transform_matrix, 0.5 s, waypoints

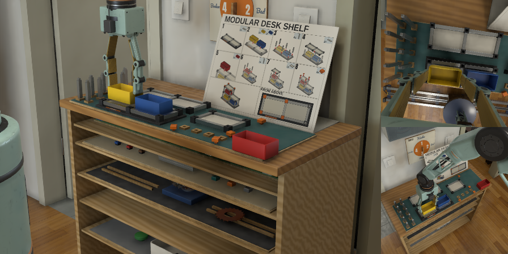R 737 332 87, 0 0 -100, 1 -100 0, 107. Camera -450 -1080 558, 69 65 -32, 69 -73 -1
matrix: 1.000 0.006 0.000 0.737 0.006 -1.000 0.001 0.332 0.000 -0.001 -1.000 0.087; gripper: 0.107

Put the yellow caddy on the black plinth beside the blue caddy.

matrix: 1.000 0.005 0.002 0.736 0.005 -1.000 0.000 0.333 0.002 0.000 -1.000 0.076; gripper: 0.101
